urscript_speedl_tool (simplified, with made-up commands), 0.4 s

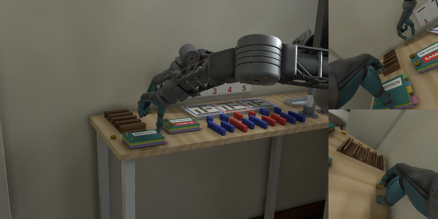R -8 483 1645, -5 99 9, -100 -5 -7, 33, tips 15 23 125, 24 70 126, 7 71 125, -10 40 66. L -41 461 1327, -22 95 21, 56 30 -77, 81, tips 15 8 124, 23 -90 125, 6 -87 125, -10 -40 66. Base. Camera 541, 0 30 95, 100 -2 0

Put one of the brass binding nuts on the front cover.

right: speedl(in_tool([-0.007, 0.034, 0.014, 0.17, 0.19, 1.50]), a=5)
right: rq_move(167)
right: set_thumb([0.000, 0.000, 0.000])
right: set_index([0.000, 0.000, 0.000])
right: set_middle([0.000, 0.000, 0.000])
right: set_ring([0.000, 0.000, 0.000])
left: speedl(in_tool([0.019, 0.004, -0.020, 0.45, -0.17, -0.40]), a=5)
left: rq_move(59)
left: set_thumb([0.000, 0.000, 0.000])
left: set_index([0.000, 0.014, 0.000])
left: set_middle([0.000, 0.016, 0.000])
left: set_ring([0.000, 0.000, 0.000])
set_base([0.000, 0.000, 0.000])
